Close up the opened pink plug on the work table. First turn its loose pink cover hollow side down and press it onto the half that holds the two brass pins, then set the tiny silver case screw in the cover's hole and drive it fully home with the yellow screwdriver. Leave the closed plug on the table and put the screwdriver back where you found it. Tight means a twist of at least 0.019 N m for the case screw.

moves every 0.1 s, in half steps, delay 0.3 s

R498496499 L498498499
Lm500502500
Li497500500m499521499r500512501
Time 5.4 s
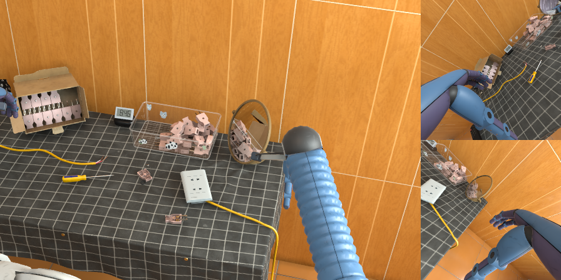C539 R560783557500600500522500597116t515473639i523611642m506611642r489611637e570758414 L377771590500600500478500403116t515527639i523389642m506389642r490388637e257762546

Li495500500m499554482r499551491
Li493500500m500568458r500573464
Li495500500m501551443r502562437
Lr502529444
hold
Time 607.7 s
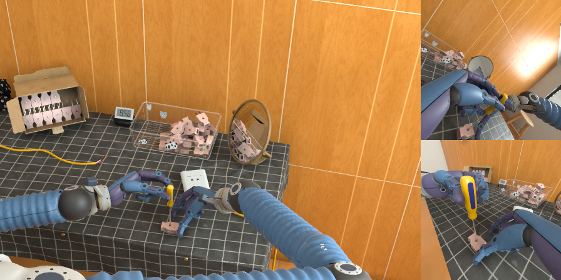C539 R491827565438577483474500596037t515504644i515578642m506535580r491531570e569744444 L484798562594501465465504406013t518473645i524445642m507445642r491471561e307810536

L501500507502530501500
L500500504502520501500
hold
hold
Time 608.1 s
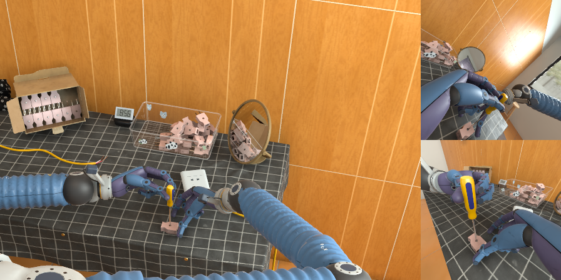C539 R491827565438577483474500596037t515504644i515578642m506535580r491531570e569744444 L484798563584501445445503416013t518473645i524445642m507445642r491471561e307794548

hold
L500500500499512502500
L503500504499524502500
L504500506500530500500
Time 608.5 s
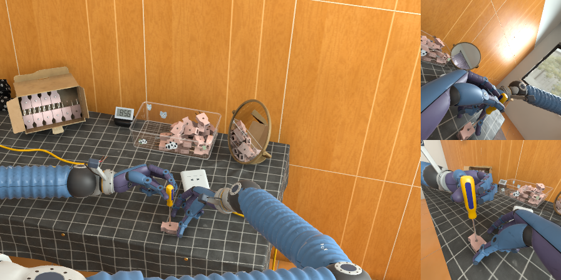C539 R491827565438577483474500596037t515504644i515578642m506535580r491531570e569744444 L484798563579501438438504421013t518473645i524445642m507445642r491471561e309789552

L502500505500530500500
L503500504502530501500
L505500504502530501500
L505500504501530503500
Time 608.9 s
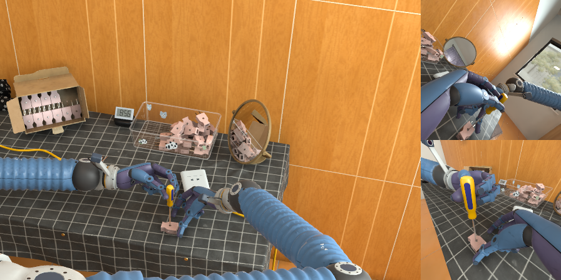C539 R491827565438577483474500596037t515504644i515578642m506535580r491531570e569744444 L484798563570501428428503430013t517473645i524445642m507445642r491471561e313781557

L503500504499530502500
L503500504500530500500
L504500502502530501500
L503498499502520501500
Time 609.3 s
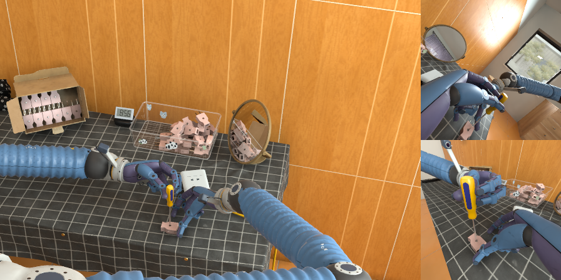C539 R491827565438577483474500596037t515504644i515578642m506535580r491531570e569744444 L485798564553501415415503447013t518473645i524445642m507445642r491471561e323773561

hold
hold
L496500500
hold
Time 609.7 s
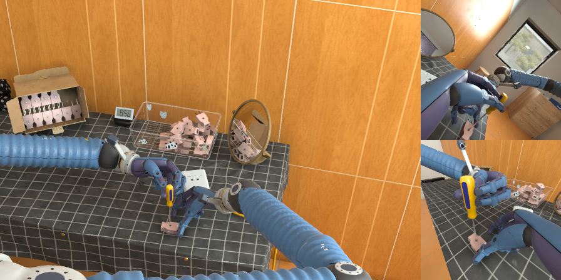C539 R491827565438577483474500596037t515504644i515578642m506535580r491531570e569744444 L485798564537501407407503463013t518473645i524445642m507445642r491471561e333768563

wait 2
L496500498
L495500497500494500500
L493500497500482500500
L491500496499474502500
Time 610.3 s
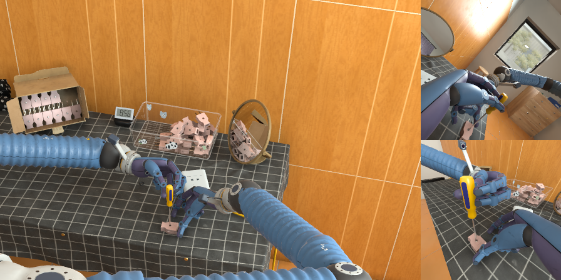C539 R491827565438577483474500596037t515504644i515578642m506535580r491531570e569744444 L485798564536501407407503464013t518473645i524445642m507445642r491471561e334768563

L492498494499472502500
L495498496500476500500
L499496497
L501494498
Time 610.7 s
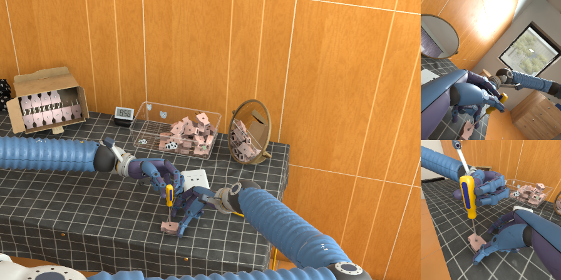C539 R491827565438577483474500596037t515504644i515578642m506535580r491531570e569744444 L485798564543501410410503457013t518473645i524445642m507445642r491471561e327770562

L501492498
L499490497
L498486499
L495486497500488500500
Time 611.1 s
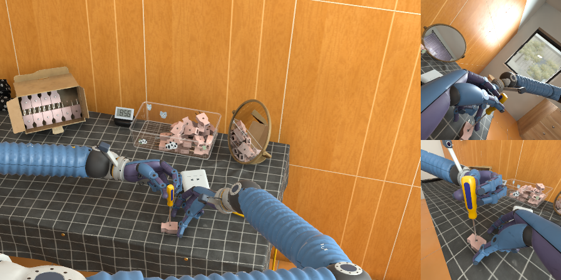C539 R491827565438577483474500596037t515504644i515578642m506535580r491531570e569744444 L485798564554501416416503446013t517473645i524445642m507446642r491471561e322773561

L490490493500468500500
L487496490501452498500
L487498485501444498500
L490498484500442500500
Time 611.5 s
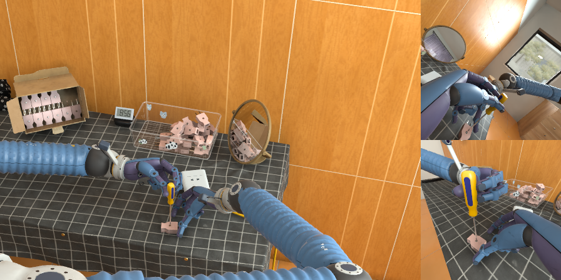C539 R491827565438577483474500596037t515504644i515578642m506535580r491531570e569744444 L485796564557501418418503443013t517473645i524445642m507446642r491471561e321772561

L490498484500444500500
L492498485498444499500e500644392
L493500486499444497500e519636385
R499496497 L494496484501438498500e542634374
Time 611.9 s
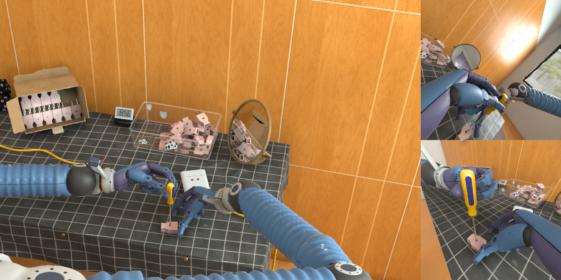C539 R491827565438577483474500596037t515504644i515578642m506535580r491531570e569744443 L484796563583502444444503417013t517473645i524445642m507446642r491471561e308791551

L497494483501434498500e568634355
L499498479499428497500e598632334
L501498478500424496500e623614328
R497496501 L502498481501428498500e621576360
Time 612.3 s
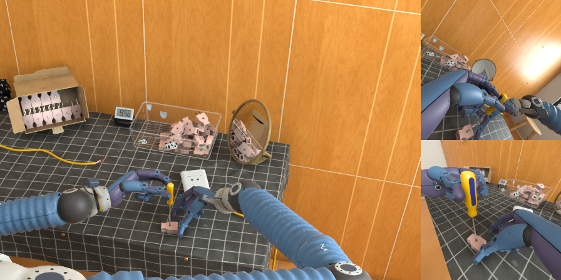C539 R491827565438577483474500596037t515504644i515578642m506535580r491531570e569744444 L484797562598503482482503402013t517473645i524445642m507446642r491471561e309817529

L503496484501438498500e611544395
L502496490501458498500e577522435
hold
L501500498
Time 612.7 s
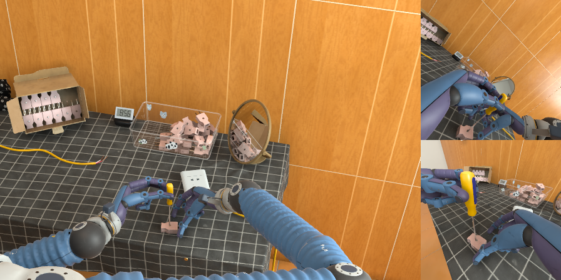C539 R491827565438577483474500596037t515504644i515578642m506535580r491531570e569744444 L483797561595502532532504405013t517473645i524445642m507446642r491471561e329839498

L501500498
hold
L499496497501500498500
hold
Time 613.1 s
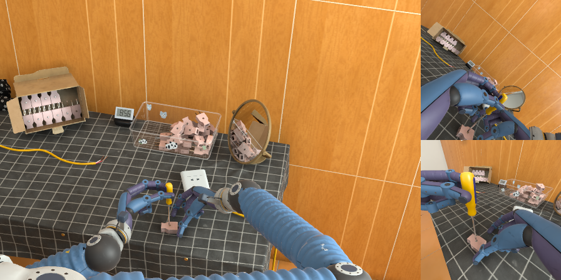C539 R491827565438577483474500596037t515504644i515578642m506535580r491531570e569744444 L483797561587502548548504413013t517473645i524445642m507446642r491471561e338842490

L498496499
hold
hold
hold
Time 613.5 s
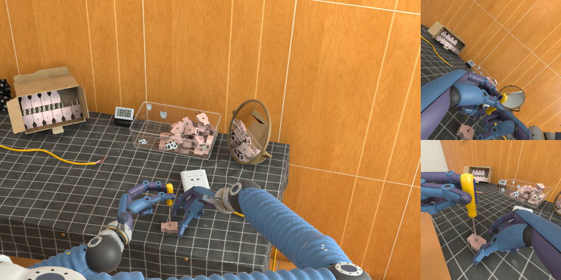C539 R491827565438577483474500596037t515504644i515578642m506535580r491531570e569744444 L484798561587501548548503413013t517473645i524445642m507446642r491471561e338842489

L500498500
hold
L498498499
L496500498
hold
L499500497
hold
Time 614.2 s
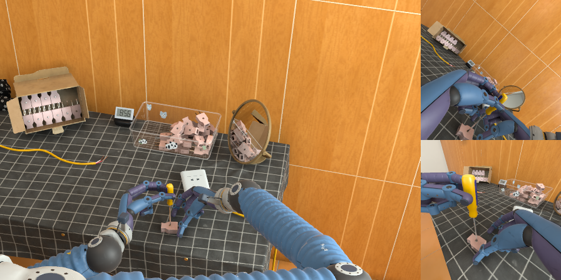C539 R491827565438577483474500596037t515504644i515578642m506535580r491531570e569744444 L484798561587501548548503413013t517473645i524445642m507446642r491471561e338842489

hold
L498500499
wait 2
L498496499
L498492499
hold
L499492497
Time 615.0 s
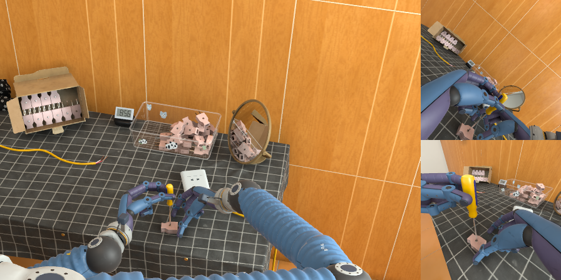C539 R491827565438577483474500596037t515504644i515578642m506535580r491531570e569744444 L484798561587501549548504413013t517473645i524445642m507446642r491471561e338842489

hold
L496496498
hold
hold
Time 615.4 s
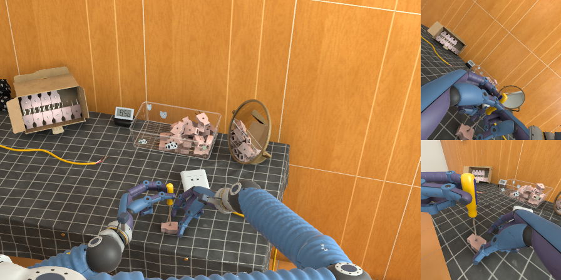C539 R491827565438577483474500596037t515504644i515578642m506535580r491531570e569744444 L484797561587501548548503413013t517473645i524445642m507446642r491471561e338842489

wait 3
L500498500
hold
L498498499
hold
L498500499
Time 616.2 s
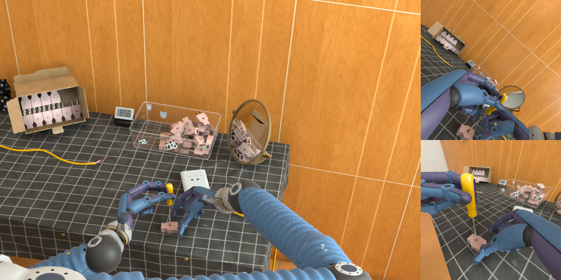C539 R491827565438577483474500596037t515504644i515578642m506535580r491531570e569744444 L484798561587501548548503413013t517473645i524445642m507446642r491471561e338842489

L498500499
L499500497
hold
hold
hold
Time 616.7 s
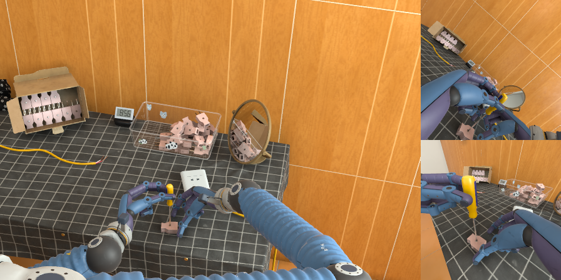C539 R491827565438577483474500596037t515504644i515578642m506535580r491531570e569744444 L484798561587501548548504413013t517473645i524445642m507446642r491471561e338842488

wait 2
L496500503500512500500e480492524
L496500505500522500500
L492502507500528500500
L494502504498528499500e449480551
L495500506499528502500
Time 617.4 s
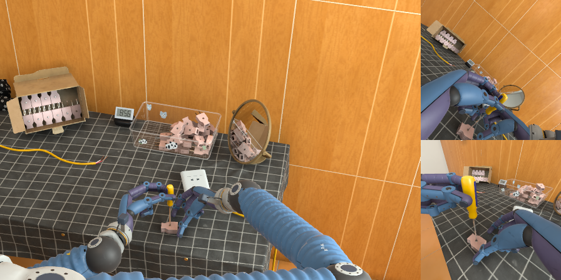C539 R491827565438577483474500596037t515504644i515578642m506535580r491531570e569744444 L484798561589501546546504411013t517473645i524445642m507446642r491471561e337842490

L496500505499530502500
L497500507500530500500
L497500507500530500500
L497500507499528502500e457458564
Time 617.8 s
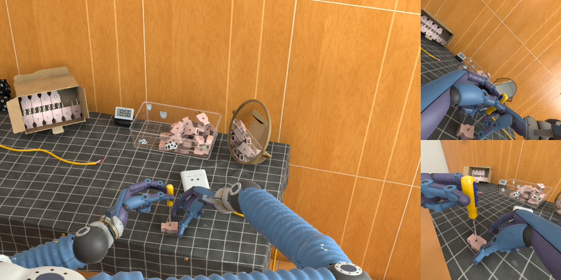C539 R491827565438577483474500596037t515504644i515578642m506535580r491531570e569744444 L484798561596501528528503404013t518473645i524445642m507446642r491471561e327838500

L495500506499528502500
L497502505499530502500e467462551
L497502505500528500500
L496500503500518500500e486482525
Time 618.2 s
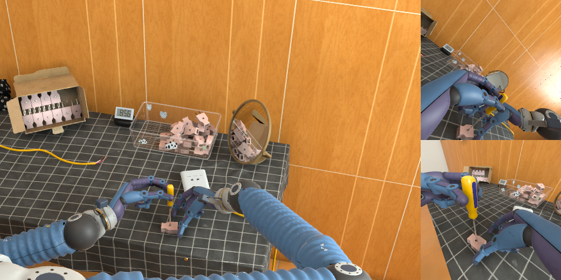C539 R491827565438577483474500596037t515504644i515578642m506535580r491531570e569744444 L484798562600501508508504400013t518473645i524445642m507446642r491471561e318831512

hold
hold
hold
L499502502500512500500
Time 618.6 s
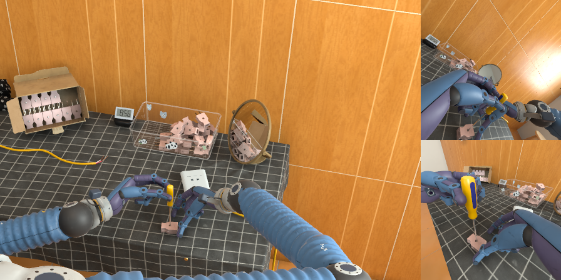C539 R491827565438577483474500596037t515504644i515578642m506535580r491531570e569744444 L484798562600501491491504400013t518473645i524445642m507446642r491471561e312825520

L500502504500524500500
L498500508499530502500
L498500508499532502500
L498500508499532502500
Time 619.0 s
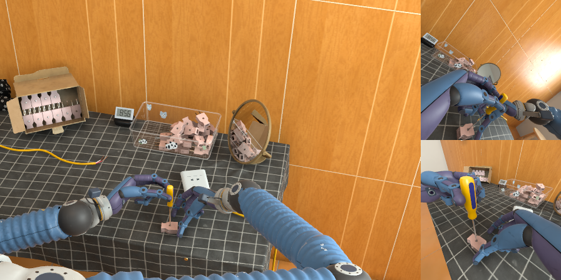C539 R491827565438577483474500596037t515504644i515578642m506535580r491531570e569744444 L484798562599501489489504401013t517473645i524445642m507445642r491471561e311824521

L498500508499532502500
L498500508499532502500
L500500509499532502500
L501500507500532500500
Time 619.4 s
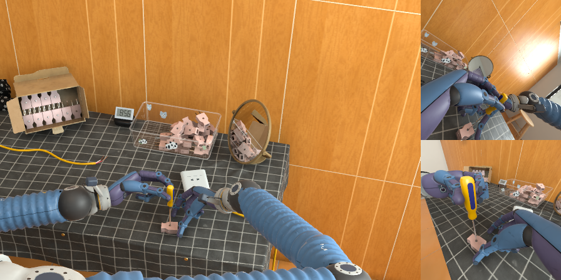C539 R491827565438577483474500596037t515504644i515578642m506535580r491531570e569744444 L484798562594501465465504406013t517473645i524445642m507445642r491471561e307810536

L501500507500530500500
L498500504499518502500
hold
hold
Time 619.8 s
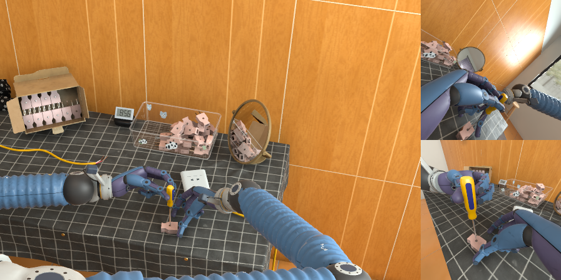C539 R491827565438577483474500596037t515504644i515578642m506535580r491531570e569744444 L484798563584501445445503416013t517473645i524445642m507445642r491471561e308794548

hold
L498500499
hold
hold
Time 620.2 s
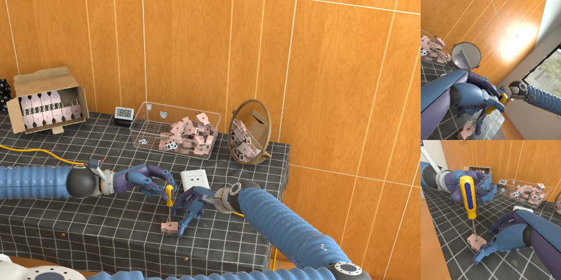C539 R491827565438577483474500596037t515504644i515578642m506535580r491531570e569744444 L484798563579501439439503421013t517473645i524445642m507445642r491471561e309789552

L500500500502512501500
L503500504502524501500e532460526
L504500506500530500500
L502500505499530502500
L503500504499530502500
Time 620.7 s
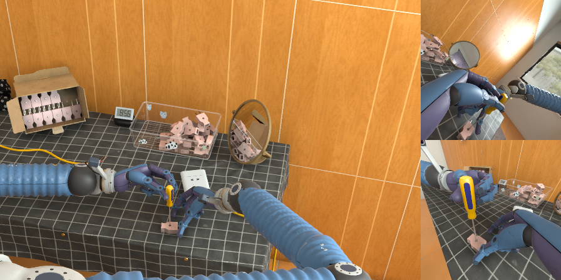C539 R491827565438577483474500596037t515504644i515578642m506535580r491531570e569744444 L484798563576501434434504425013t517473645i524445642m507445642r491471561e310787553

L505500504500530500500
L505500504502532501500
L503500504501532503500
L503500504501530503500
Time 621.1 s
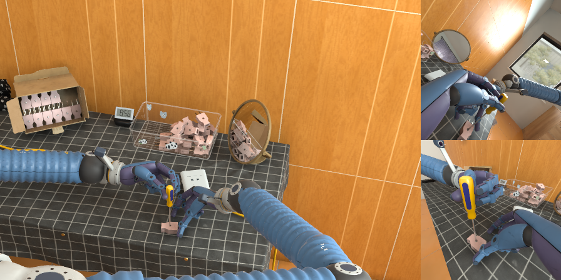C539 R491827565438577483474500596037t515504644i515578642m506535580r491531570e569744444 L484798563560501420420503440013t517473645i524445642m507445642r491471561e317777559

L504500502500528500500
L502500501500518500500
hold
hold
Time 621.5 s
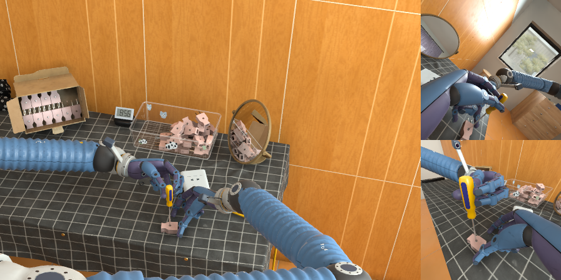C539 R491827565438577483474500596037t515504644i515578642m506535580r491531570e569744444 L485798564541501409409503459013t517473645i524445642m507445642r491471561e328771562

hold
hold
L495500497502488501500
L493500497502478501500
L491500496500472500500
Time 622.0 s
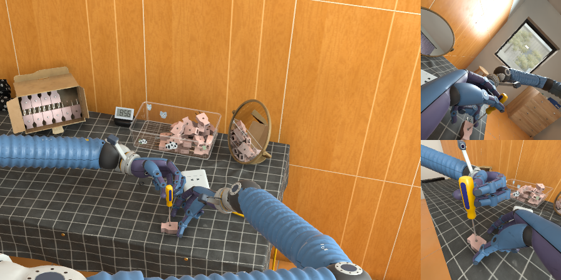C539 R491827565438577483474500596037t515504644i515578642m506535580r491531570e569744444 L485798564536501407407503464013t517473645i524445642m507445642r491471561e333769562

L494500495500472500500
L495498496500482500500
L498496499
L503494499
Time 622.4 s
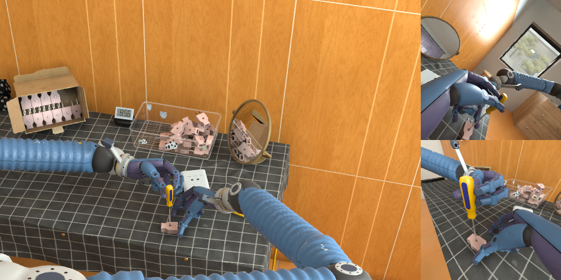C539 R491827565438577483474500596037t515504644i515578642m506535580r491531570e569744444 L485798564548502412412503453013t517473645i524445642m507445642r491471561e326772562

L501492498
R499496497 L498488499
L496486498500496500500
L494488495500478500500
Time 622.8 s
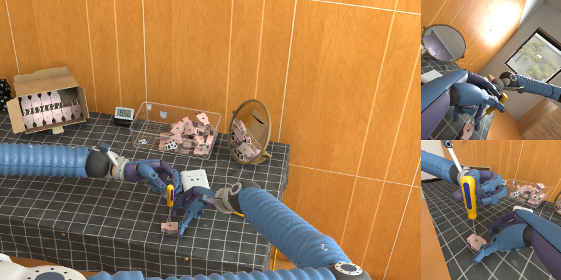C539 R491827565438577483474500596037t515504644i515578642m506535580r491531570e569744444 L485798564554502416416503446013t517473645i524445642m507446642r491471561e322774561

L489494490500458500500
R496496498 L485498489498444499500
L487496485501440498500
L488498483501440498500
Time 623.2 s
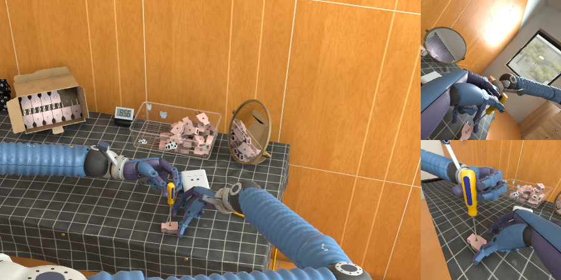C539 R491827565438577483474500596037t515504644i515578642m506535580r491531570e569744443 L485796564559502420420503441013t517473645i524445642m507446642r491471561e319774560

L490498484500442500500e489642396
L492500483498440499500e511634392
R500496500 L495496482499434497500e536632382
L496496480500430496500e563636362
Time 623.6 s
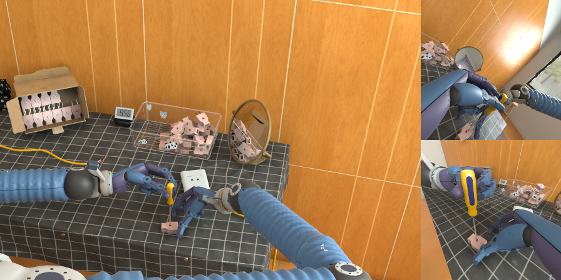C539 R491827565438577483474500596037t515504644i515578642m506535580r491531570e569744443 L484796563584502445445504416013t517473645i524445642m507446642r491471561e307796547

L499494479502426496500e594634343
L500496480501422498500e619616335
L502496481499426497500e625586351
L503494484499436497500e618556381
